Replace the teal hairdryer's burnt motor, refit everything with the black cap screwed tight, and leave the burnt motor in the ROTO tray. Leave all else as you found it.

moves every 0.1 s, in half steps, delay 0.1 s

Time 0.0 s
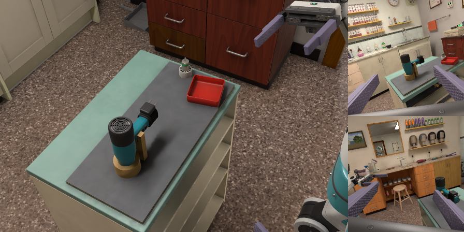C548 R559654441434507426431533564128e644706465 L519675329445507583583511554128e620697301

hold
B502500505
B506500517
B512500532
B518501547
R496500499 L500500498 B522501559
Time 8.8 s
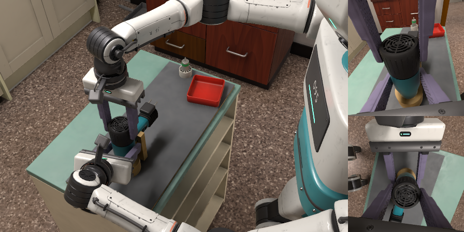C548 R461692409499600498404499529060e518634460 L462709412519554582597501477059e516682325

R500498500502396500500
R502498500502394500500
R502498500502394500500
R500498500502394500500
R500498500502394500500
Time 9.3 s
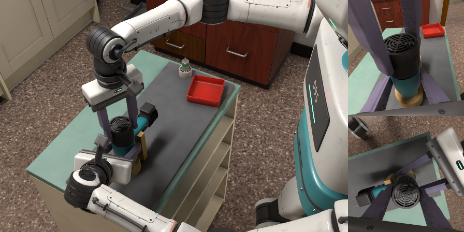C548 R461692409499600498424498435060e518634459 L462709412519554582597501476059e516682325

R500498500501394502500
R502498500501394502500
R500498500501398502500
R500498500502416500500
R500498500502440500500
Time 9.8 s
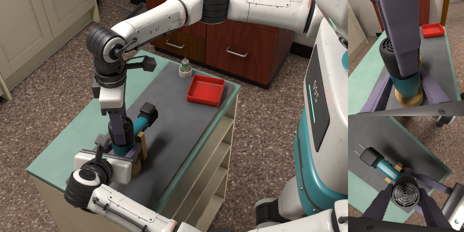C548 R462692409499600498513498401060e518634460 L462709412519555582597501476059e516682325

R500498500502468500500
R500498500500490500500
hold
hold
R500498500500500500513
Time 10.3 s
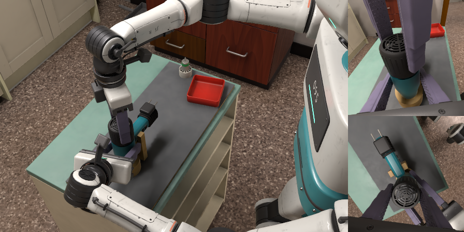C548 R461692409499600498540498408060e518633459 L462709412520555582597500476059e516682325

hold
hold
hold
hold
R500502500
R500502500500512500500
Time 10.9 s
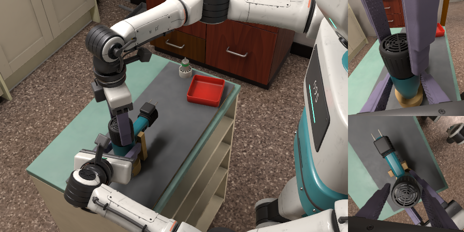C548 R461692409499600498540498408073e518633459 L462709412519555581597501476059e516682325

R500502500500532500500
R500500500500558498500
R500500500500582498500
R500500500500596498500
R500500500499600498500
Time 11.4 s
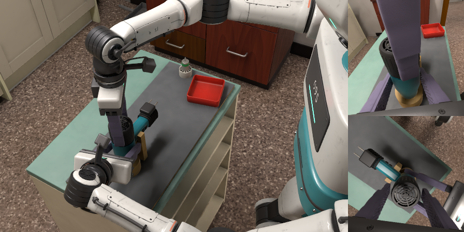C548 R461692409499600499490499401073e518633459 L462709412519555581597501476059e516682325

R500500500498600500500
R500500500498600500500
R500500500499600498500
R500500500499602498500
R500500498500602498500
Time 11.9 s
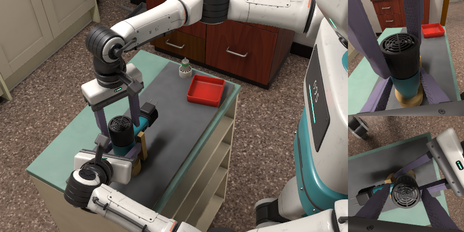C548 R461692409499600498413498451073e518633459 L462709412519555581597501476059e516682325

R500500500500600498500
R500500500499600498500
R500500500498600500500
R500500500498600500500
R500500500499602498500
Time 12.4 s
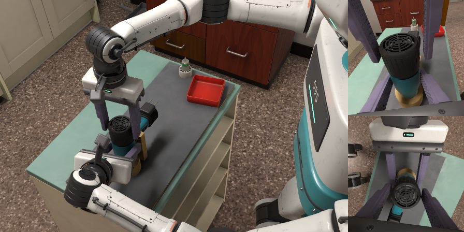C548 R462692409499600498410500543073e518633459 L462709412519555581597501476059e516682325

R500500500499602498500
R500500500500600498500
R500500500500600498500
R500500500500600498500
R500500500499602498500
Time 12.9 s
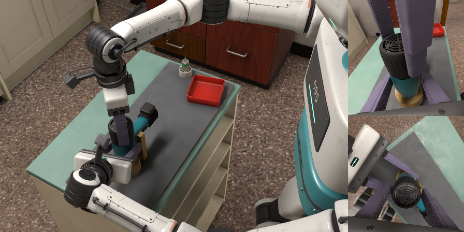C548 R462692409499600498483501599073e518634459 L462709412519555581597501476059e516682325

R500500500499602498500
R500500500500590500500
R500500500500568500500
R500500500500542500460
R500500500500518498460
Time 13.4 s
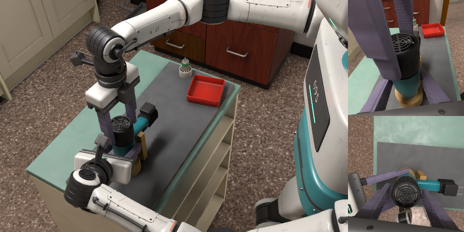C548 R462692409499600498559502581073e518634459 L462709412519555581597501476059e516682325

R500502500500504500460
R500500500500500500460
R500500500500500500490
R500500500500500500490
R500500500500488500490
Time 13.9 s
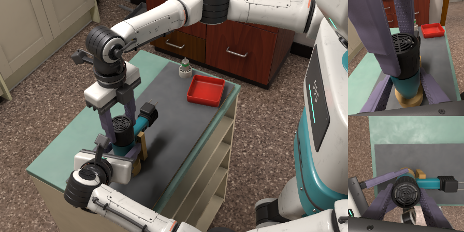C548 R462692409499600499562502578059e518634459 L462709412520555581597501476059e516682325

R500500500500468500500
R500500500500442502500
R500500500500418502500
R500500500500404502500
R499500498500400502500
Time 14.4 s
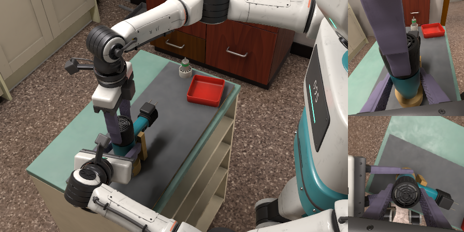C548 R462692409499600498526502597059e518634459 L462709412519555581597501477059e516682325

R500500498500398500500
R500500498500398500500
R500500498500398502500
R500500500500398500500
R500500500500400500500
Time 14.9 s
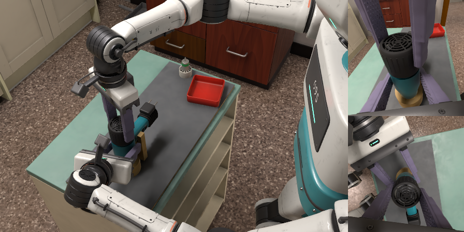C548 R462691409499600499428500570059e518633459 L462709412519554582597501477059e516682325

R500500498500400500500
R500500498500398500500
R500500498500398500500
R502500499500398500500
R502500500500398500500
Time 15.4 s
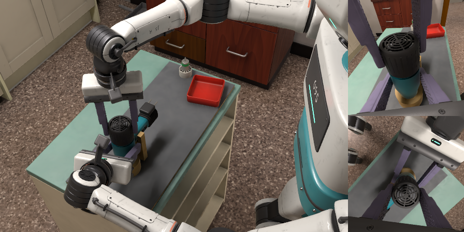C548 R461691409499600498402498482059e518633459 L462709412519554582597500477059e516682325

R502500500502400500500
R502500500502400500500
R500500500502398500500
R500500500502398500500
R500498500502400500500
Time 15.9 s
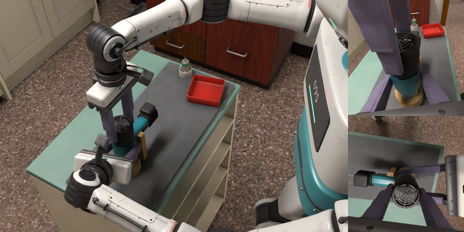C548 R461691409499600498459497409059e518633460 L462709412519554582597501477059e516682325

R502498500502400500500
R502498500502410500500
R502500500502430500500
R500496500502456500500
R500488500500480500500
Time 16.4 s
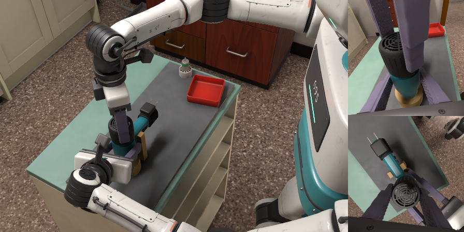C548 R462691409499600498536499407059e518633459 L462709412519555581597501476059e516682325

R500472500
R500456500
R500444500
R500434502
R507440506500506500500
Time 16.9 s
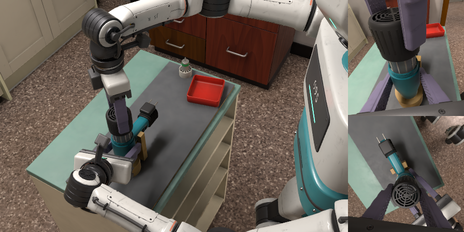C548 R462680409499600498540499408059e519628458 L462709412520555581597501476059e516682325

R518456509500512500500
R533484516500522498500
R550516522500536498500
R565542528500546498500
R574554532500550498500
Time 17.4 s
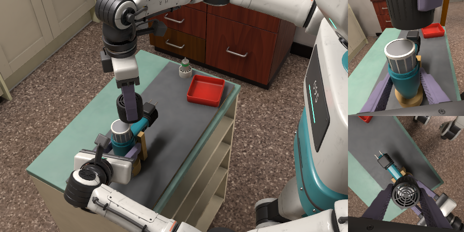C548 R470675413499600499519499402059e521625465 L462709412520555581597501476059e516682325

R576560533500552498500
R576562533499554496500
R567568529499554496500
R552576523500554498500
R534586514500554498500
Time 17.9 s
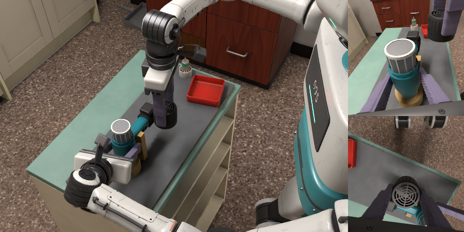C548 R489691421499600499474499403059e529634484 L462709412519555581597501476059e516682325

R519594507500554498500
R508594502500552498500
R502588500500546500500
R500570500500536500500
R500546500500524500500
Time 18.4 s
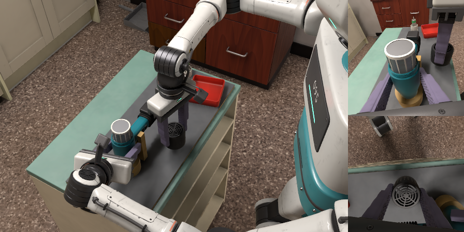C548 R494717423500600500429500429059e532646488 L462709412520555581597501476059e516682325

R500524500500512500500
hold
hold
R500500500500500500500
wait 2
R498504500
R498510500
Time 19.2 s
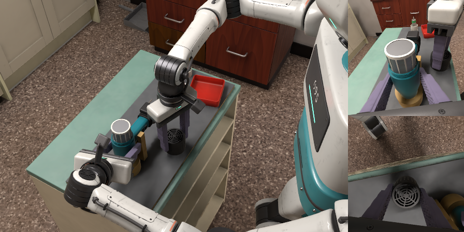C548 R494722423500600500423500436059e533649487 L462709412519555581597501476059e516682325

R500514500500500502500
R500514502
R500512502
R500508500500500500518
hold
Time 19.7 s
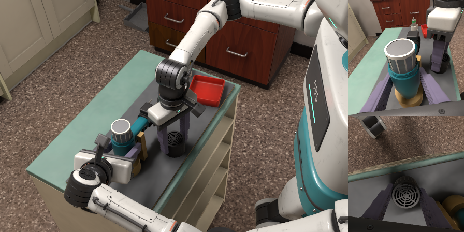C548 R493725423500600500423499436059e533651487 L462709412519555581597501476059e516682325

hold
hold
hold
hold
R498494500
R498486500
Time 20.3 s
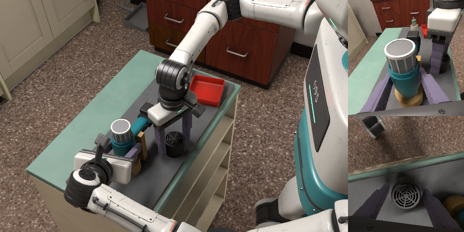C548 R494725423500600500423500436077e533651487 L462709412519555581597501476059e516682325

R500472500
R500454500 L500500498
R500438500498504501500 L500500498502500499500
R500426498495510503500
R499422498489522503493 L500500498502500499500
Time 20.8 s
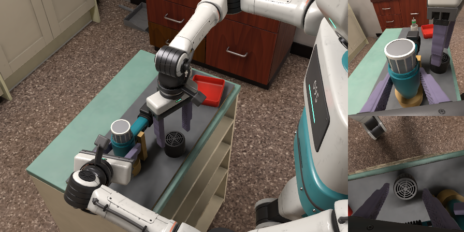C548 R493714423499600498422498437077e533647488 L462709412520554582597501476059e516682325

R495422495480538507500 L500500498
R486430490470552511500
R473438485462562511500 L500500498
R457448481457568508500
R442458476453568505500
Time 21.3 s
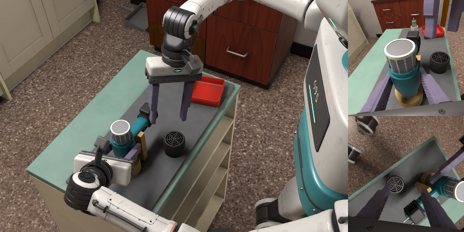C548 R489694421484596476404479481070e540642497 L462709412520553582597501477059e516682325

R430466473450566502500
R426468474445564499500
R430470475446558495500
R437472479450550494500
R450478484462538495500
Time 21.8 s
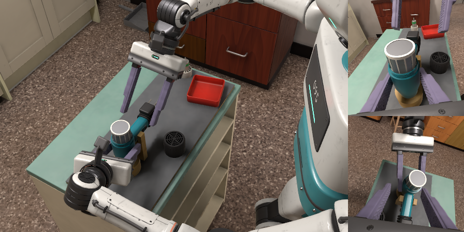C548 R470685414463578449412489547070e546648501 L462709412520553582597500477059e516682325

R467486490474524498500
R483490492485514501500
R494498499
R498500500
hold
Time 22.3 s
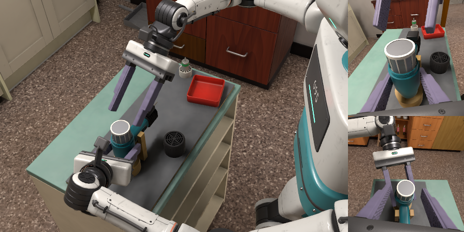C548 R464682412455569444422500562070e547651501 L462709412520553582597501477059e516682325

hold
R499506496500500500492
R496514493
R489528487
R486536482
R486538480
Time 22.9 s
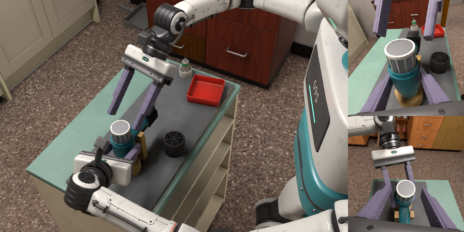C548 R463685410455569444422500562064e546652500 L462709412520553582597501477059e516682325

R485532484
R490520489
R495510495
R499504498
hold
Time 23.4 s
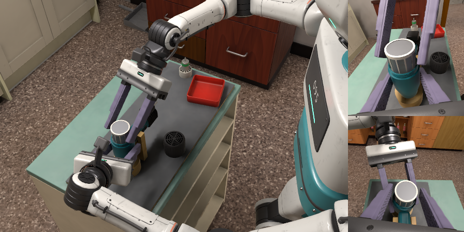C548 R460692406455569444422500562062e543656497 L462709412520553582597500477059e516682325

hold
R500500500500500500483
hold
R498500500
Re500492502
R500498498
hold
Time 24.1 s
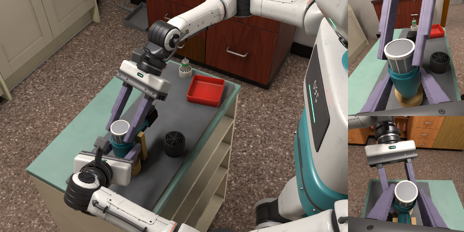C548 R459693406455569443422500562047e543655497 L462709412520553582597500477059e516682325

hold
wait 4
R500494500
R500484500
R500468500
R500456500
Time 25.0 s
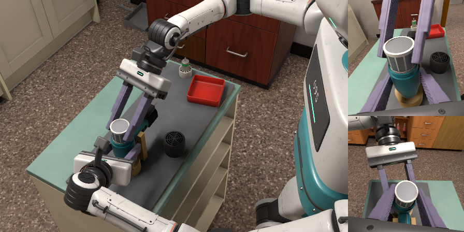C548 R460691406455569444422500562047e543654497 L462709412520553582597500477059e516682325

R500448500
R500442500
R499446504500498500500
R497458512
R495482530500496500500
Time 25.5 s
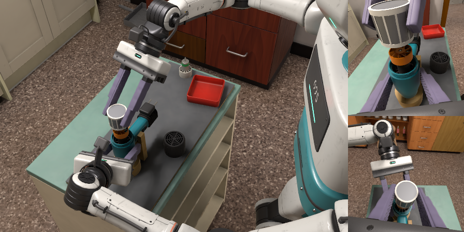C548 R460677407455569443421500562047e541649497 L462709412520553582597500477059e517682325

R494510552500492500500
R489536569500490500500
R487552579500490500500
R486562585500490500500
R486564583500488500500
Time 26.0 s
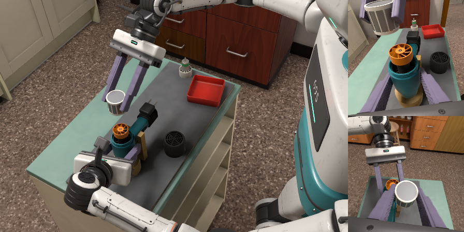C548 R457681422460569440417500556047e547651501 L462709412520553582597500477059e516682325

R490568567500488500500
R494578552500490500500
R497590530502490500500
R499598512502488500500
R501596502500490500500
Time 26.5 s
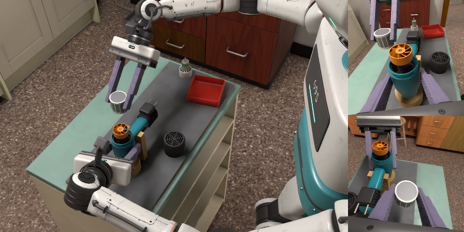C548 R455702438466569436412500547047e550659501 L462709412520553582597500477059e517682325

R502584500500492500500
R502560500502494500500
R500536498502496500500
R500518500
hold
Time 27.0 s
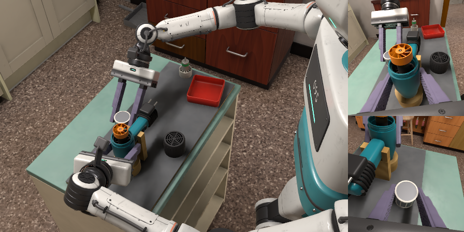C548 R455721439471569434408500540047e548667496 L462709412520553582597500477059e516682325

hold
hold
R500502500
R500506500
R500512500
R500516500
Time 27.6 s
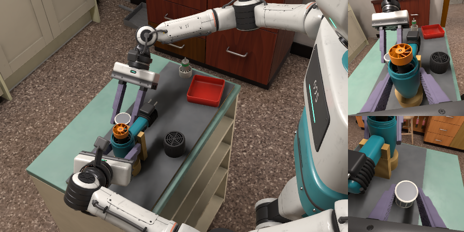C548 R455723439471569434408500540047e548667496 L462709412520553582597500477059e516682325

R500514498500500498500
R500510498500500498517
hold
hold
hold
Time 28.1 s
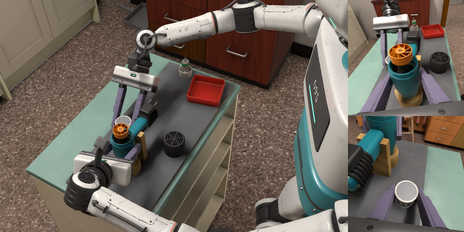C548 R455726438472570434408501540047e548668495 L462709412520553582597500477059e516682325

hold
hold
R500498502
R500490502
R501476504500502500496
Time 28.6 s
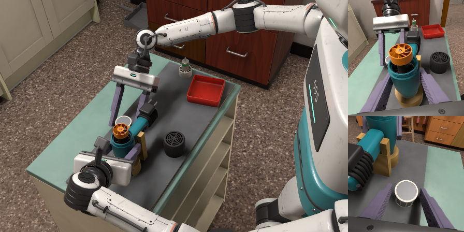C548 R455726439472570434408501540064e548668495 L462709412520553582597500477059e516682325

R501450504500504500500
R499426504500506500500
R500408502500508500500
R500400502500510500500
R498396500502512500500e505452522
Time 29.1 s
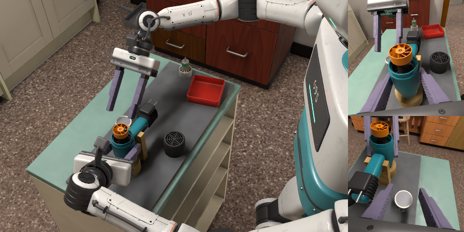C548 R455707440468570436411500545060e550662499 L462709412520553582597500477059e516682325

R500400492500512500500e502452517
R506418475500510500500
R513438456500510500500
R520462433500512500500
R527478416500512500500
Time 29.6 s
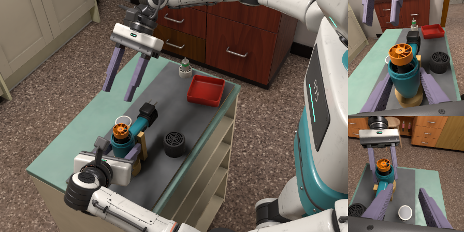C548 R457685433461570441416500555060e551652504 L462709412520553582597500477059e517682325

R529488412500510500500
R528492420500508500500
R518494443500506500500
R510496465
R506500485
